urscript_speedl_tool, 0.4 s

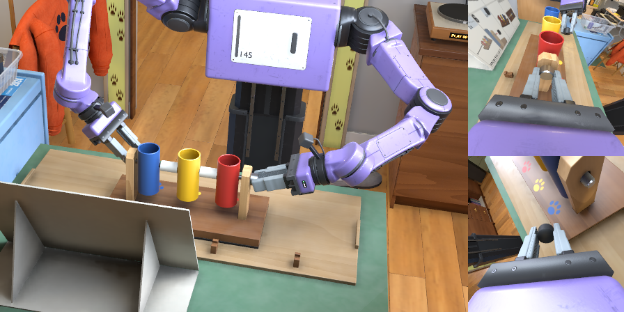R -173 969 1566, 67 73 -10, -50 35 -79, 31. L 122 934 1426, -91 38 17, 18 0 98, 27. Base. Camera 1066, 4 52 85, 100 -7 0

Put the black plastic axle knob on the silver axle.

speedl(in_tool([0.068, 0.122, -0.099, 0.64, 1.12, 0.00]), a=5) # right
rq_move(197) # right
speedl(in_tool([0.000, 0.000, 0.000, 0.00, 0.00, 0.00]), a=5) # left
rq_move(209) # left
set_base([0.000, 0.000, 0.002])
